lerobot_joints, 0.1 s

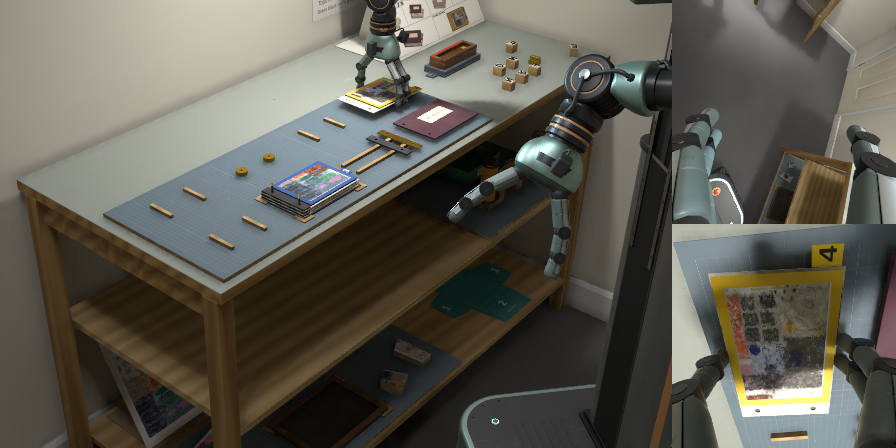R joints 0 44 52 51 -64 -156, 330 -606 35, -1 1 -100, -61 79 2, 106, tips 0 -64 146, 12 59 147, -12 59 146. L joints -40 70 138 7 -70 -143, 380 408 282, 55 31 -77, 80 -44 40, 126, tips 0 75 145, 12 -74 147, -12 -74 147. Torso joints 930. Base. Camera 798 1475 1008, -15 -83 -53, -99 17 1
{"right_j1.pos": -0.1, "right_j2.pos": 43.6, "right_j3.pos": 52.3, "right_j4.pos": 50.8, "right_j5.pos": -64.4, "right_j6.pos": -156.2, "right_grip.pos": 84, "right_thumb_x.pos": 0.0, "right_thumb_y.pos": -64.4, "right_thumb_z.pos": 145.7, "right_index_x.pos": 11.5, "right_index_y.pos": 59.3, "right_index_z.pos": 146.7, "right_middle_x.pos": -11.5, "right_middle_y.pos": 59.1, "right_middle_z.pos": 146.4, "left_j1.pos": -40.0, "left_j2.pos": 70.3, "left_j3.pos": 138.2, "left_j4.pos": 7.2, "left_j5.pos": -70.2, "left_j6.pos": -143.4, "left_grip.pos": 100, "left_thumb_x.pos": 0.0, "left_thumb_y.pos": 75.1, "left_thumb_z.pos": 145.4, "left_index_x.pos": 11.5, "left_index_y.pos": -74.1, "left_index_z.pos": 146.5, "left_middle_x.pos": -11.5, "left_middle_y.pos": -74.1, "left_middle_z.pos": 146.5, "t1.pos": 930.3, "forward.pos": 0.0, "left.pos": 0.0, "turn_left.pos": 0.0}

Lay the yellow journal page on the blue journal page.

{"right_j1.pos": -4.2, "right_j2.pos": 45.2, "right_j3.pos": 64.0, "right_j4.pos": 50.4, "right_j5.pos": -68.8, "right_j6.pos": -147.8, "right_grip.pos": 73, "right_thumb_x.pos": 0.0, "right_thumb_y.pos": -53.9, "right_thumb_z.pos": 147.4, "right_index_x.pos": 11.5, "right_index_y.pos": 52.8, "right_index_z.pos": 147.5, "right_middle_x.pos": -11.5, "right_middle_y.pos": 50.6, "right_middle_z.pos": 147.3, "left_j1.pos": -40.1, "left_j2.pos": 70.5, "left_j3.pos": 138.2, "left_j4.pos": 7.2, "left_j5.pos": -70.2, "left_j6.pos": -143.1, "left_grip.pos": 100, "left_thumb_x.pos": 0.0, "left_thumb_y.pos": 75.2, "left_thumb_z.pos": 145.4, "left_index_x.pos": 11.5, "left_index_y.pos": -74.1, "left_index_z.pos": 146.5, "left_middle_x.pos": -11.5, "left_middle_y.pos": -74.1, "left_middle_z.pos": 146.5, "t1.pos": 930.3, "forward.pos": 0.1, "left.pos": 0.0, "turn_left.pos": 0.0}
